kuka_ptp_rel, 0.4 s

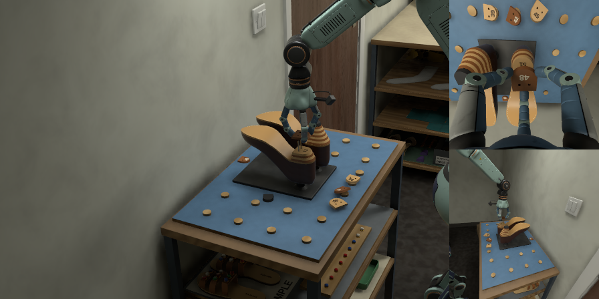R joints -17 23 102 -1 52 -44, 456 141 207, -3 0 -100, 47 88 -1, 43, tips 0 -29 146, 25 14 146, -26 15 146. Torso joints 309. Base. Camera -188 1582 1001, 47 -75 -47, -86 -50 -7

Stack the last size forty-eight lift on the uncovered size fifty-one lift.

PTP_REL {A1 0.58, A2 0.30, A3 0.43, A4 0.41, A5 -0.89, A6 0.77}
GRIP(27.9)
